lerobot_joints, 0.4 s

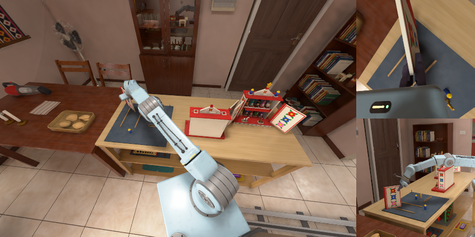R joints -24 73 -18 35 19 43 149, 847 282 166, 55 26 -79, 42 -91 -1, 5. Torso joints 586. Base. Head -19 49. Camera 14 159 770, 62 -21 -76, -32 -95 0
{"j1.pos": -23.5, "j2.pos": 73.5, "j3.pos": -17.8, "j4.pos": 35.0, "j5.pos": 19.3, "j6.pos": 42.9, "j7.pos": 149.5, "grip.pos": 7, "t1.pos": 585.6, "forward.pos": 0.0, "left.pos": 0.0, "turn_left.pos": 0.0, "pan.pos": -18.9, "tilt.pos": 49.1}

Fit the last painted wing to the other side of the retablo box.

{"j1.pos": -23.5, "j2.pos": 72.3, "j3.pos": -18.3, "j4.pos": 34.5, "j5.pos": 18.7, "j6.pos": 44.9, "j7.pos": 149.3, "grip.pos": 0, "t1.pos": 585.7, "forward.pos": 0.0, "left.pos": -0.1, "turn_left.pos": 0.0, "pan.pos": -18.9, "tilt.pos": 49.1}
